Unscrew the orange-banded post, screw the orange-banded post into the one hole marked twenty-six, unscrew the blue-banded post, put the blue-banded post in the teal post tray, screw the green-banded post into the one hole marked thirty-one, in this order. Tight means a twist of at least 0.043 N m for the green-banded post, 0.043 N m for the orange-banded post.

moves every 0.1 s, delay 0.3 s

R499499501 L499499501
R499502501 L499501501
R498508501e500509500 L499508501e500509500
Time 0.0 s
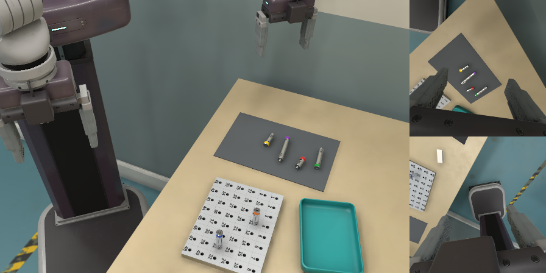C544 R446612359501600500404501471094e404509391 L541630449499600500596501528094e508511450

R498517500e500518500 L498516500e500518500
R498524500e501524500 L498523500e501524500
R499525500e502524499 L499525500e503525500
R499523501e501523500 L499524501e502524500
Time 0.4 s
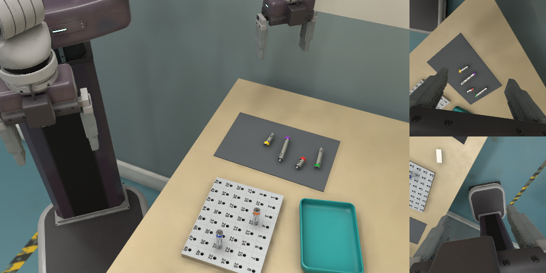C544 R446615359501600500404500471094e405511391 L541632449499600500596501528094e508512450

R499523501e501523500 L499523501e501524500
R499522501e500523500 L499521501e500523500
R498518501e499521501 L499518500e498520500
R499511500e498515502 L499511500e497515500
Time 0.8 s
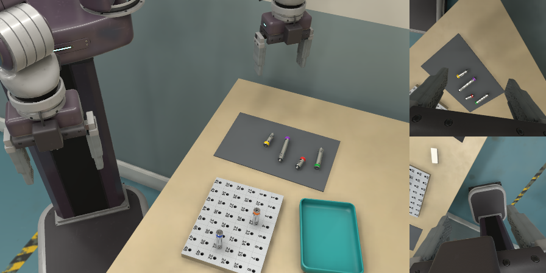C544 R446625359501600500404500471094e405520390 L542643449499600500596501528094e509522450

hold
hold
R499499501
hold
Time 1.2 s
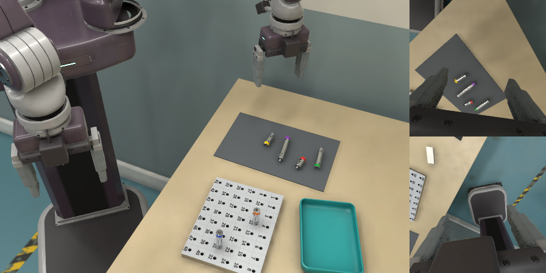C544 R446632359501600500404500471094e404529391 L541650449499600500596501528094e508531450

hold
L497500493500506500460
L495501484500514499460
L492503470500524499460
L489505459500533500484
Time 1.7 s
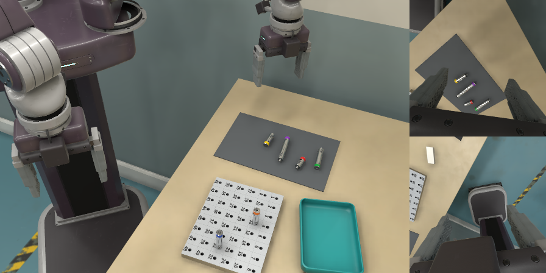C544 R446632359501600500404500471094e404529391 L542650449499600500596501528094e508531450

L488507451500540500500
L487507447499544500500
L487507446499544500500
L487507447499543500500
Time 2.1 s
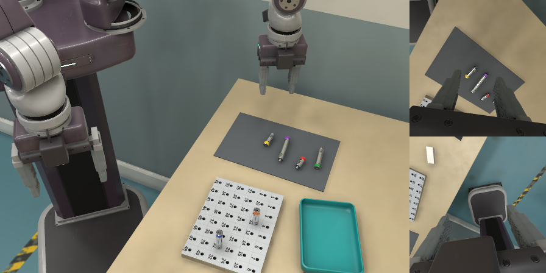C544 R446632359501600500404500471094e404529391 L539651438500600501600500496054e507531443

L487507447499544500500
L486507446499544500500
L486507446499544500500
L487506446499544500500
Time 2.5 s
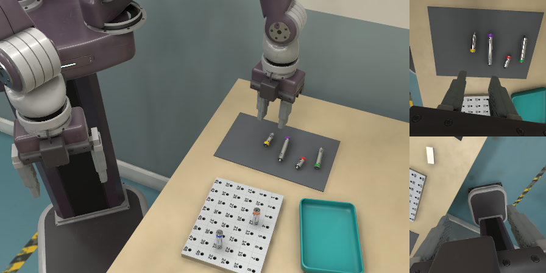C544 R446632359501600500404500471094e405529391 L534654416500600501579501439038e506534428

L487506446499544500500
L487507447499543500500
L487508452499539500500
L489507458499534500500
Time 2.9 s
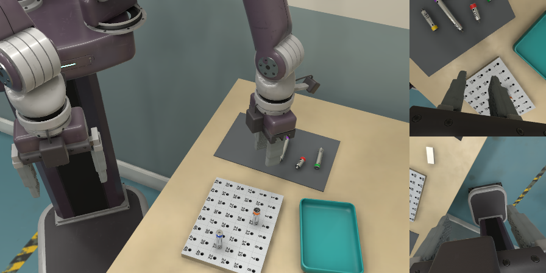C544 R446632359501600500404500471094e404529391 L529658393500600501527501404038e502539414

L493507472499523500500
L496505485499513500500
L498502494
hold
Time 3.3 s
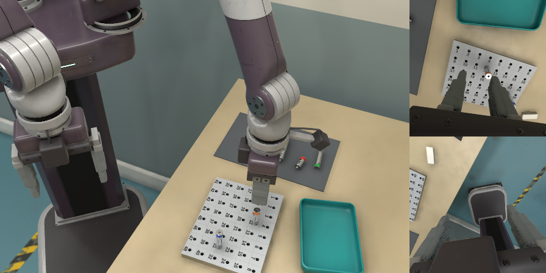C544 R446632358501600500404500471094e404529391 L525661373500600501471501404038e498546402

L499499500499500500500
hold
hold
L499499501
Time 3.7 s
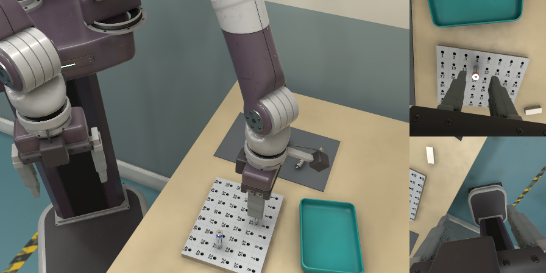C544 R446632359501600500404500471094e404529391 L524663369500600501460501408038e497548400

hold
L498498501
L498498502
hold
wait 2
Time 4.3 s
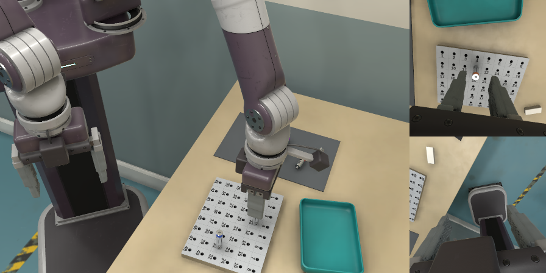C544 R446632359501600500404500471094e404529391 L524663369500600500460500408038e497548400

L498502501
L498506502
L498514502500500501500
L498520502
L498524502
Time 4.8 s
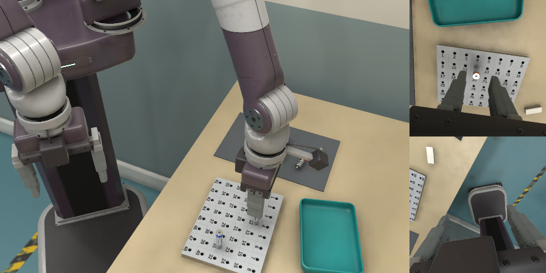C544 R446632359501600500404500471094e405529391 L524663369500600500460500408038e497548400

L498522502
L499517501
L499510501
L499504501
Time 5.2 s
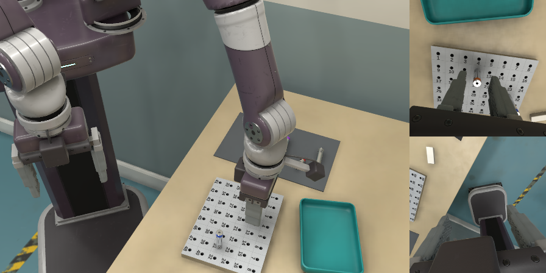C544 R446632359501600500404501471094e404529391 L523671370499600500460500408038e499554398

L499500500
hold
L499499500500500500462
hold
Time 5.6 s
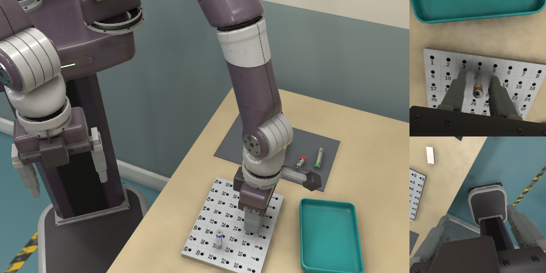C544 R446632359501600500404501471094e404529391 L523677370499600500460500408038e500559397

hold
hold
L499499501500496499500
L499499501500477500500
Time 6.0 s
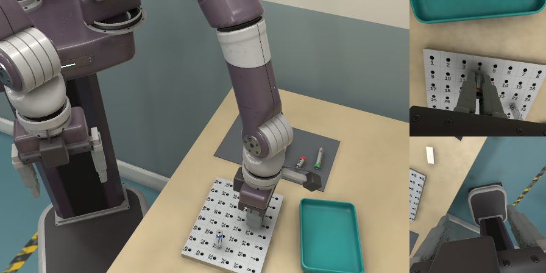C544 R446632359501600500404500471094e404529391 L523677370499600500460500408012e500559397

L499499501500456500500
L499498501500445500500
L499498501500443500500
L499498501501443500500
